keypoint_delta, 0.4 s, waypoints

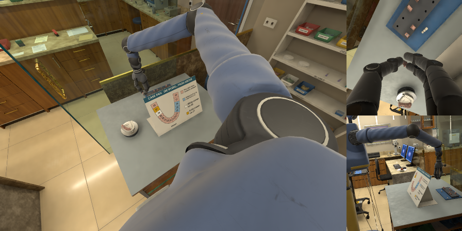R -240 716 795, 4 100 -4, 93 -5 -37, 3, tips 0 -14 177, 15 8 176, -15 15 179. Base. Head -45 52. Camera 1727, 0 79 61, 100 0 0

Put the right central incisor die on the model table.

R438493351505500497498500504t500505498i500500500m500493498 B500500500
